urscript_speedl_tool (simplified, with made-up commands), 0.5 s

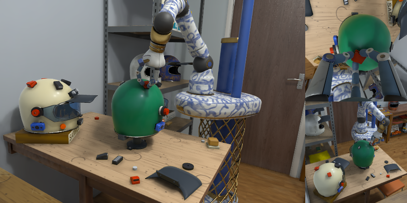R -15 113 884, -19 92 35, -44 -40 80, 21, tips 0 -15 143, 18 8 145, -19 9 145. Base. Camera 429, 1 21 98, 100 -5 0

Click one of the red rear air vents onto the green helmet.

speedl(in_tool([0.000, 0.002, 0.002, 0.00, 0.00, 0.00]), a=5)
rq_move(244)
set_thumb([0.000, 0.007, -0.005])
set_index([-0.011, -0.004, -0.007])
set_middle([0.007, -0.005, -0.006])
set_base([0.000, 0.000, 0.000])
